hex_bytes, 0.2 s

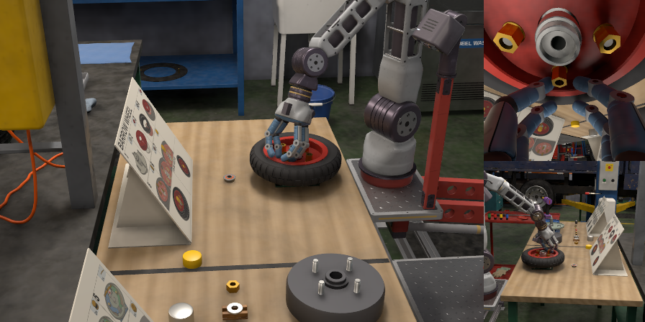R 98 770 1521, -29 89 -36, 78 0 -63, 23, tips 19 -19 146, 18 19 146, -18 19 147, -18 -19 147. Base. Camera 866, 0 46 89, 100 1 0

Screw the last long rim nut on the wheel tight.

8A982A7AD81B807838D26800800800800800800800800800800800800800800800
